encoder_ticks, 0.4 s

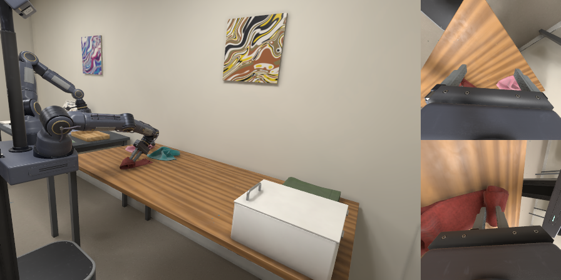R joints 5 94 36 28 -45 110 -68, 521 -113 45, -68 2 -73, -73 2 69, 22. L joints 48 21 44 116 -35 41 -30, 420 262 212, 18 -18 -97, 70 71 0, 110. Torso joints 593. Base. Camera -351 -1351 550, 79 57 -23, 60 -80 8
2105,3112,2455,2363,1539,3303,1279,22,2598,2288,2546,3372,1652,2515,1712,110,593,0,0,2048

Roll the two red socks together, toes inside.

2108,3066,2454,2415,1528,3240,1293,28,2598,2288,2546,3371,1652,2516,1712,110,593,0,0,2048
